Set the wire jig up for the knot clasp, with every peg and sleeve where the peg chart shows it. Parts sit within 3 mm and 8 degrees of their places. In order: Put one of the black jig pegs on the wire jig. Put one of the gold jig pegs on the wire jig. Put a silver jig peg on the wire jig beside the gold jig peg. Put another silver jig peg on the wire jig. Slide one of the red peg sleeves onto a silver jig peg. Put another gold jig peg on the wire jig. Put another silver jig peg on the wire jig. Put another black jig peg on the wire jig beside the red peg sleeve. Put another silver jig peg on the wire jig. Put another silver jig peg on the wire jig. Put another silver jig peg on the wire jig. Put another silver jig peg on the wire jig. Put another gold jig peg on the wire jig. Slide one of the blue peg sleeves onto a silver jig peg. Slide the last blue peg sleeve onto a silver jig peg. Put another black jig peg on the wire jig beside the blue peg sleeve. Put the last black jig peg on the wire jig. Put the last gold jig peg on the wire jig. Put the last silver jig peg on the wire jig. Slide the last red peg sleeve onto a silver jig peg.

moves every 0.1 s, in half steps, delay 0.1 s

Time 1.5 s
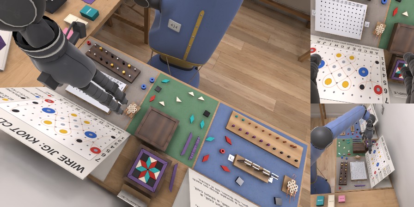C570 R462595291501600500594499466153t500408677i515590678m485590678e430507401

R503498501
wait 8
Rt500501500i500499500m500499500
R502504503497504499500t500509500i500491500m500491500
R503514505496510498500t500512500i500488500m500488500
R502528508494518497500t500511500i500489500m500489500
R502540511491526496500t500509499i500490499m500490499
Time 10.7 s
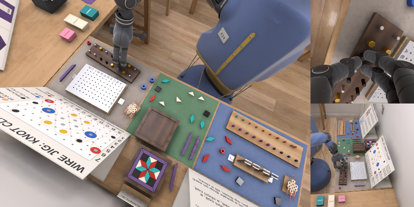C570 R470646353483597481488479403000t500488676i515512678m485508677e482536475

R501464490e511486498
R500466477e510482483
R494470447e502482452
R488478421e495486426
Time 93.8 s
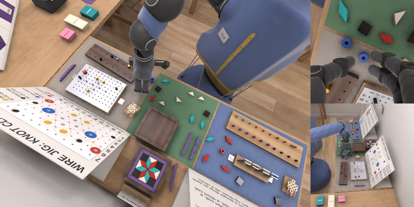C570 R496646326499600499487499401026t500475677i515524678m485523678e478535433

R503528499
R503518499
R503508499500500500500
hold
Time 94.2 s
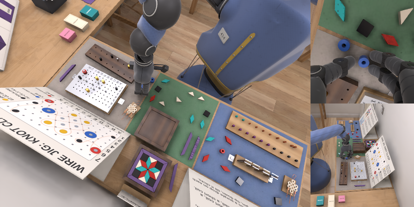C570 R496652326500600500487499401026t500475676i515523678m485523678e476539431

hold
Rt500505500i500495500m500495500
hold
Ri500495500m500495500
Rt500505500i500495500m500495500
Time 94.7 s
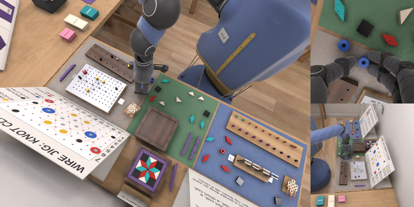C570 R496652326500600500487500401019t500479676i515520678m485519678e476539431

Rt500505500i500495500m500495500
Ri500495500m500495500
Rt500499500i500499500m500498500
Rt500503499i500498499m500498499
Rt500506497i500496498m500497498
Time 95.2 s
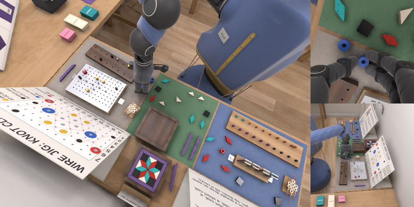C570 R496652326500600500487500401012t500481677i515516679m485515679e476539431

Rt500509497i500494498m500495498
R502492501
R502480501
R499462497500504500500i500494498m500495498e514482509
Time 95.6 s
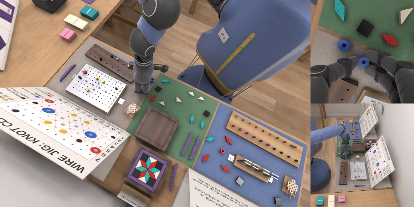C570 R496651326500600500487500401010t500483676i515516678m485515678e476539432

R492448497500508500500
R469446491500514500500e519478507
R434456483500520500500e529468497
R406472477500524500500e522476487
